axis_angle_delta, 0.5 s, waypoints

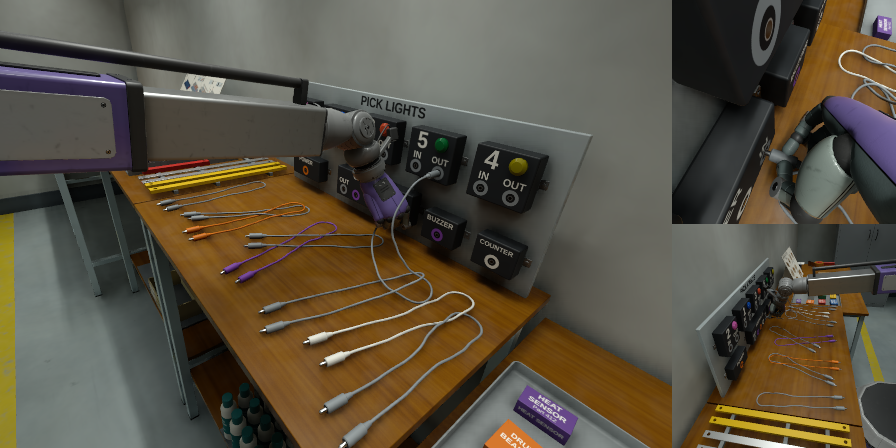R 872 -43 52, 46 32 -83, -4 -93 -38, 0, tips 16 38 105, 19 57 103, 7 32 69, -8 29 63, -17 31 56. Base. Camera 311 -461 390, 61 65 -46, 75 -66 6

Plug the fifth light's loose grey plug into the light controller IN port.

position: 0.6 0.1 0.1; rotation: -0.06 -0.06 1.00 0.4; thumb: 0.6 2.7 -2.3; index: 0.6 -2.2 -1.9; middle: 0.0 0.0 0.0; ring: -0.1 -0.1 -0.2; little: 0.0 0.0 0.1
base: 0.0 0.0 0.0
